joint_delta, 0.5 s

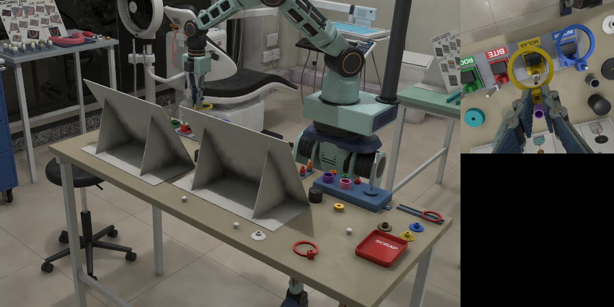R joints 30 45 -45 94 36 58 -87, 283 -464 1022, 0 0 -100, 1 100 0, 14. Torso joints 454. Base. Camera 1665 850 1676, -70 -58 -41, -65 76 3

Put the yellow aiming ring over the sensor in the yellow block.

R510497504518502485484493 B500500500
